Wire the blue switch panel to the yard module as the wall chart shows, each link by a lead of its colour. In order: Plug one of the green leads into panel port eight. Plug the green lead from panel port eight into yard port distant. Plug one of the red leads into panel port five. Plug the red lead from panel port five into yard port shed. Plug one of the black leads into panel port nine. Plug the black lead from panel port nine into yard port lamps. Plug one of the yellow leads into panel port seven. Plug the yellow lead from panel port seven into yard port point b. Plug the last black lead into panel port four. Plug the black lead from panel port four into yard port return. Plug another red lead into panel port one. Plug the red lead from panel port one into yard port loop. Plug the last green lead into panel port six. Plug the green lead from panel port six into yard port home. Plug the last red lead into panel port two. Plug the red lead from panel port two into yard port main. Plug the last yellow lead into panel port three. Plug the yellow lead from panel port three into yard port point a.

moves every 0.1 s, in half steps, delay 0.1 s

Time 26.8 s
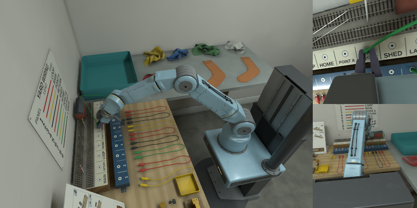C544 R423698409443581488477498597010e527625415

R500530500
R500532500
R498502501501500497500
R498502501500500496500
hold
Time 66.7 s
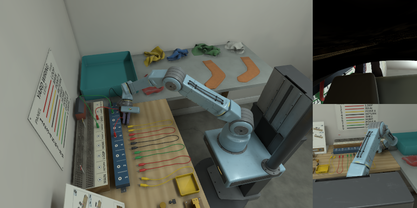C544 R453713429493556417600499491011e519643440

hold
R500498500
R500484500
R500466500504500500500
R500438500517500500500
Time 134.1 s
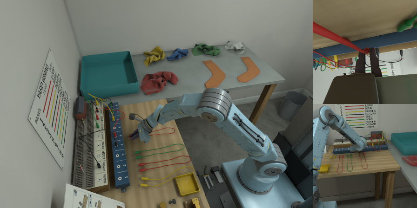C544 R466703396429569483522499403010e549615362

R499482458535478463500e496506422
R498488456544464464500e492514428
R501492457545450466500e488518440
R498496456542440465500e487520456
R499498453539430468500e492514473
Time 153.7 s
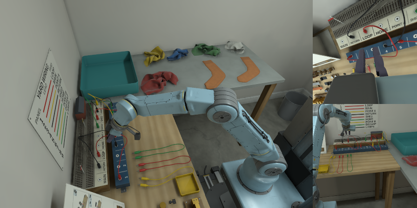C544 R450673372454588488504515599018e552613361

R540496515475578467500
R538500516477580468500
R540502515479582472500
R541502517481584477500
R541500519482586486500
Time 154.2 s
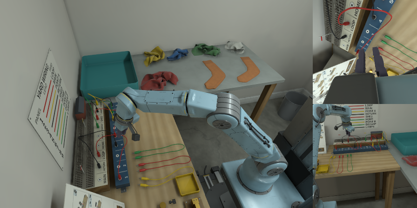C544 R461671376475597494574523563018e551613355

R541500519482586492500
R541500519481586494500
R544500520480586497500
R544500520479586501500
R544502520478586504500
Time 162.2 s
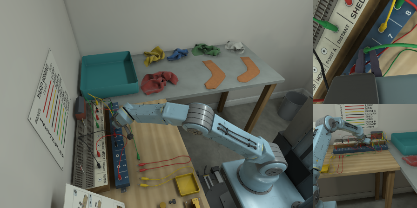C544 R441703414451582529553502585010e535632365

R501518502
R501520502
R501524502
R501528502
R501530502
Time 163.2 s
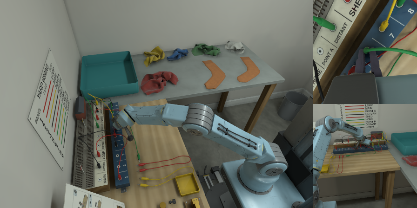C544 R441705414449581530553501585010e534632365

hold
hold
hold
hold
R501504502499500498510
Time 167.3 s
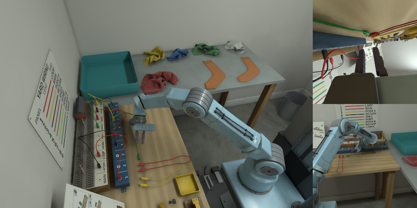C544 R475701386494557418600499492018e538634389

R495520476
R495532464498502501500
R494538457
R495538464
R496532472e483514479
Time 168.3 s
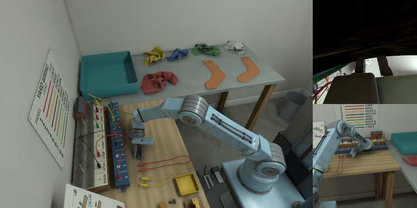C544 R473713375493556418600499491022e533637382

hold
hold
hold
hold
R500494500
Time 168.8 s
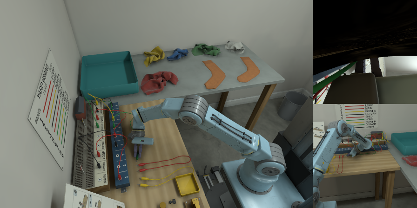C544 R473713375493556418600499491010e533637382

R500480500
R500460500504500499500
R500434500516500498500
R500416500530498499500
R499418498540496504500
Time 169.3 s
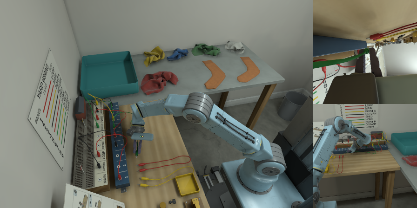C544 R474699375494566425600500492010e539628376

R498430501545492511500
R497434499548484520500
R496438500549472527500
R487442501547462529500
R475448503547452527500
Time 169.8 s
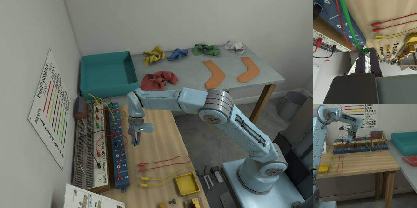C544 R473684375490588454598517511010e547617365

R459458505543444524500
R443470507538436522500
R431484509532430522500
R423494512524426525500
R422496515521424528500
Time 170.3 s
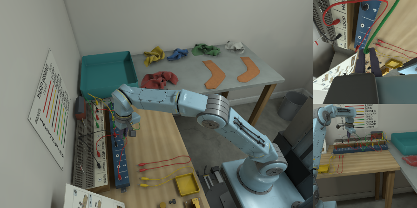C544 R456675377485597482562524575010e542622364

R424496514518428532500
R428498512517432539500
R432504513517438545500
R438512513522444547500
R444530510526454546500
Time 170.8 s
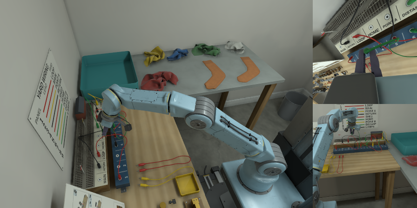C544 R437675380460590484497517599010e537629371

R455560506523466538500
R468578501518478530500
R483568500508490516500
R496542500
R500520500
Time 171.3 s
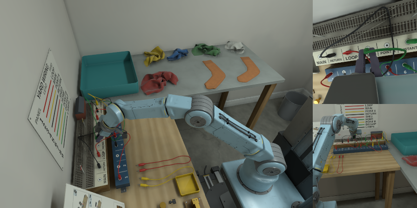C544 R430690381444582486477500597010e536630373

hold
hold
hold
R500502500
R502506499497502499500
R502510499
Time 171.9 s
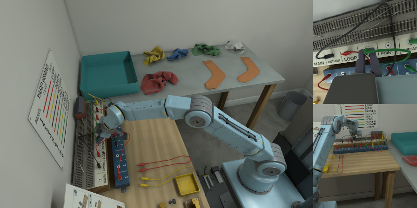C544 R430691381444582486478502597010e536631373

R500512500
R500512500
R500512500
R500512500
R500512500
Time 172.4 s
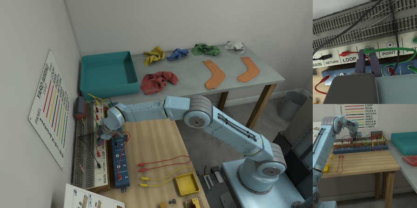C544 R430694381444582486478502598010e536632374

R501514502
R501514502
R501518502
R501520502
R501520502
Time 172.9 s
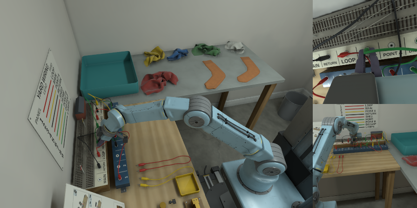C544 R430696381443581485478502597010e535632374

R501524502
R501528502
R501532502
R501536502
R498502501500500500500
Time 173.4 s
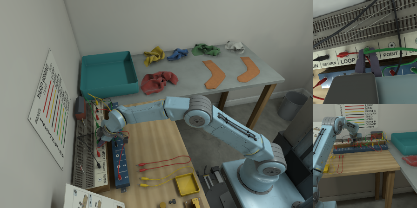C544 R430697381442580485478502597011e535632375

R501494502501500497500
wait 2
R501494502500500500500
hold
R500500500
hold
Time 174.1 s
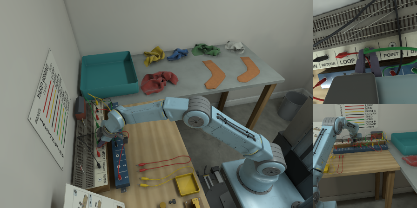C544 R430697381443581486478502597010e535632375

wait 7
R500500500500500500510
R500500500500500500507
hold
hold
R503496501
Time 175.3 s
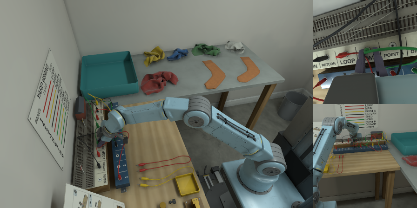C544 R430697381443581486478502597018e535632375

R511484500499500498500
R522466502
R530446501
R536428499
R540414493499502498500
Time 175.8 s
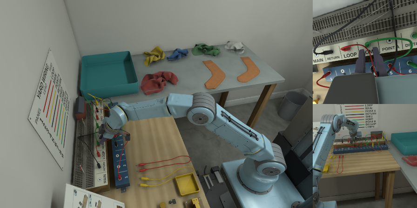C544 R434690381444581485478502597018e539627374

R544418487495512491500
R554436479485530478500
R560460477477548468500
R556480479473562463500
R549494482473570463500
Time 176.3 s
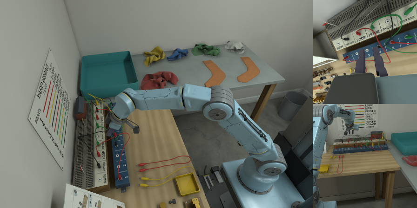C544 R449671377455589488506516599018e550613364

R545500483476574466500
R547500482480578469500
R549500483479580474500
R549500483480582480500
R549500483480584486500
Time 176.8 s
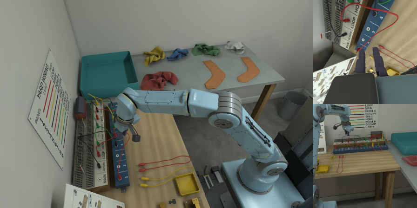C544 R462670372475597493573524564018e554611354

R549502483479584491500
R550500485480582493500
R551500487479582495500
R552500485475584501500
R553500486472582506500
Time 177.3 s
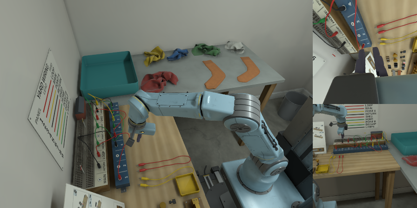C544 R475671368477597492597523495018e562605347

R553502486468580512500
R546510487463574516500
R541520489460570517500e558472500
R533530492460562517500e545478511
R521534494466544517500e527486522
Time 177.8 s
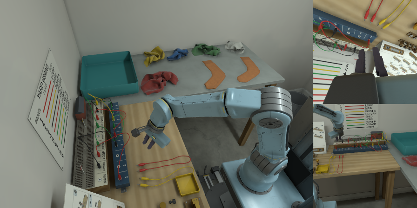C544 R488674365456588484560516422018e581595345

R512536498470534518500e514492525
R506536498474526516500
R504536499479516517500
R500536500484510519500
R499536498486508520500
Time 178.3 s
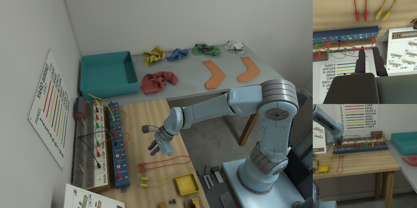C544 R491684364438575477537502407018e581595351

R499542498488504519500e463518493
R497556499491502521500e440532476
R495566498491500523500e424542475
R494556502496500517500
R497542503
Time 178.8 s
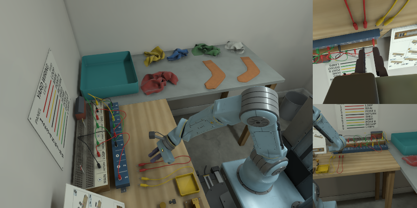C544 R491696363426561473533499406018e569601348

R500524500
hold
R500500500
hold
hold
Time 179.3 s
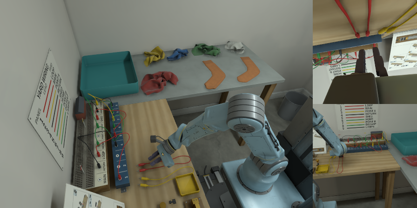C544 R490702364424559473533499406018e563605347

R489510493499506503500
R474526488497514503500
R463540482497516503500
R459544483499514503500
R468538489498508501500
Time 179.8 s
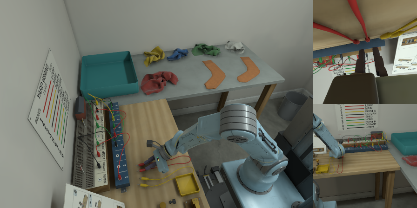C544 R484708361420557479524498403018e557610342

R480526493
R491514499
R497506499500500500483
R500500500
hold
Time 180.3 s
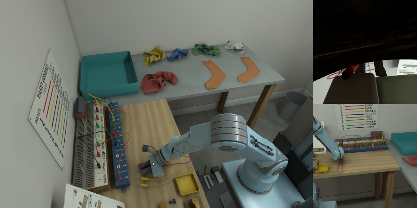C544 R480713360420556480522497402011e551616338

hold
hold
hold
hold
R502490493
R504476483
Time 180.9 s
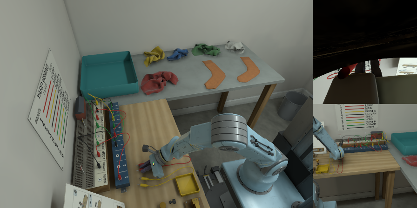C544 R480713360420556480522497402010e552615338

R504460471502500489500e546466480
R503448463505500474500e566452483
R501454470511500472500
R499470485511498479500
R495482491510496481500
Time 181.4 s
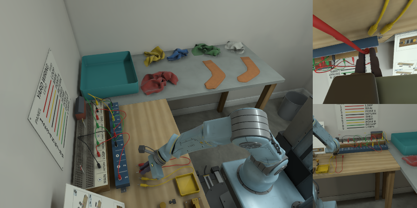C544 R481703352430569483523499403010e565605337

R497484493510496481500
R495482493513494482500
R493482494514490486500
R493484494517486487500e503504475
R495486491518484487500e500512455
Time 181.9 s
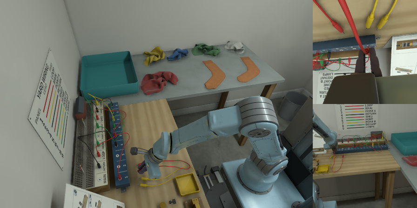C544 R480698350442581487530507405010e568603339

R495488491518484487500e498516449
R493486494520482484500e495520446
R490480491528468479500e487530438
R487474488535452474500e481534450
R481470488538438471500
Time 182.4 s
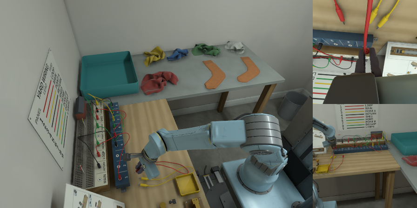C544 R478693348458591495553520418010e566609325

R476468492537428473500
R471468498533424481500
R469470503530420489500
R467474508529418493500
R464476513530416495500
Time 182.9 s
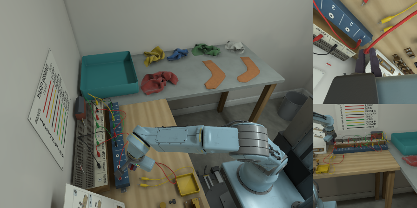C544 R470685347476597503595525480010e559613329

R466480517532418501500
R469484520537422507500
R472488521543426512500
R470494522547430512500
R468506523549438511500
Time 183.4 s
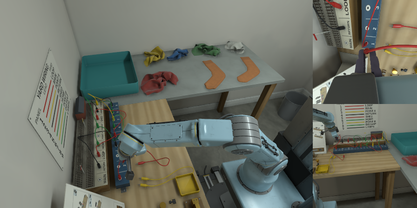C544 R462680352465592516579520558010e557612333

R469522525550446509500
R475556518539464507500
R485586512519484504500
R494580507507496502500
R499552503
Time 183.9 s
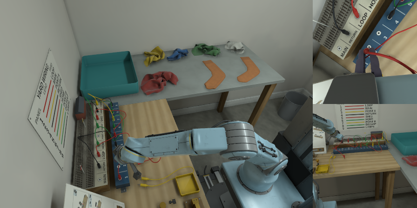C544 R455694357452582529553501585010e552618329

R502524499500500500500
hold
hold
hold
hold
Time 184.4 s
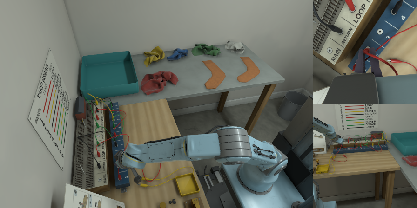C544 R455698358451582530553501585010e551619329

R500502500
R500506500
R500510500
R500512500
R500510500
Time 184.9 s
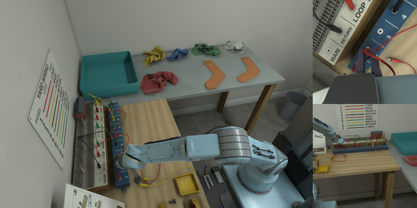C544 R455700358451582530553501585010e551620328

R500510500
R500510500
R498510501
R500510500
R500510500
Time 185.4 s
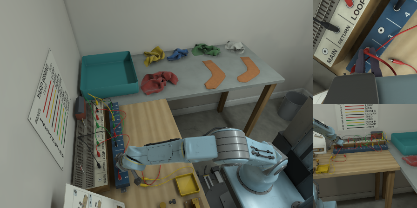C544 R455702358451582530553501585010e550621328

R500514500
R499516498
R499514498
R499518498
R500520500
